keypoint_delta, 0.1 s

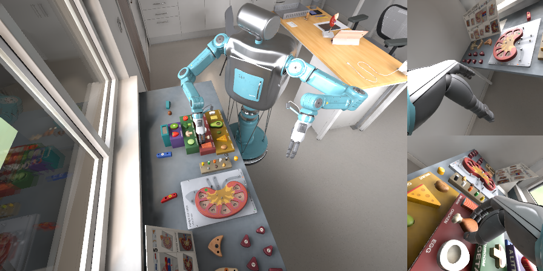R -47 971 733, 0 100 0, 6 0 -100, 35, tips 15 20 124, 24 70 125, 7 71 125. L 383 789 536, 0 100 0, 37 0 93, 96, tips 15 12 123, 21 -106 124, 4 -106 125. Base. Camera 1032, -3 79 61, 100 4 0

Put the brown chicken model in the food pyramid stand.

R500488500499500512500501489t500495500i500506500m500507500 L500500500
